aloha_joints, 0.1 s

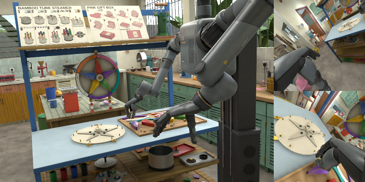R joints -18 87 -42 114 -2 -44 116, 374 -465 924, -1 0 -100, 80 -60 -1, 3, tips 17 37 123, 24 57 125, 6 55 124, -13 42 56. L joints 48 135 -97 134 -160 -17 -123, 300 367 1083, 18 -10 -98, -86 47 -20, 96, tips 17 13 122, 29 -106 123, 6 -107 125, -18 -107 121. Torso joints 851. Base. Camera 504 1133 1381, -11 -98 -18, -99 12 -7
[0.842, 2.352, -1.689, 2.346, -2.785, -0.305, -2.142, 1.00, 0.017, 0.013, 0.122, 0.029, -0.106, 0.123, 0.006, -0.107, 0.125, -0.018, -0.107, 0.121, -0.310, 1.516, -0.724, 1.982, -0.031, -0.760, 2.023, 0.03, 0.017, 0.037, 0.123, 0.024, 0.057, 0.125, 0.006, 0.055, 0.124, -0.013, 0.042, 0.056, 0.851, 0.000, 0.000, 0.000]

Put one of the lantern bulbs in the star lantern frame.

[0.843, 2.351, -1.690, 2.345, -2.785, -0.304, -2.143, 1.00, 0.017, 0.013, 0.122, 0.029, -0.106, 0.124, 0.006, -0.107, 0.125, -0.018, -0.107, 0.121, -0.132, 1.479, -0.793, 1.848, 0.072, -0.612, 1.800, 0.00, 0.018, 0.048, 0.119, 0.023, 0.051, 0.122, 0.006, 0.050, 0.121, -0.013, 0.042, 0.056, 0.851, 0.000, 0.000, 0.000]
